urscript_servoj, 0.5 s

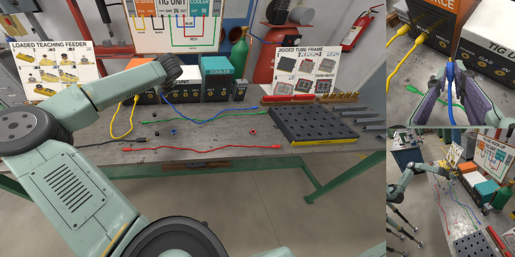R joints -44 108 83 104 115 79 -83, 868 -56 156, 71 13 -69, 26 -96 8, 15. Torso joints 618. Base. Camera 234 -24 501, 68 -21 -70, -30 -95 0
servoj([-0.7711, 1.8876, 1.4504, 1.8228, 2.0097, 1.3724, -1.4434])
rq_move(224)
set_torso([0.618])
set_base([0.000, 0.000, 0.0000])

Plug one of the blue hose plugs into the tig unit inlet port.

servoj([-0.6649, 1.8409, 1.4673, 1.8253, 1.9949, 1.2345, -1.2101])
rq_move(255)
set_base([0.000, 0.000, 0.0002])
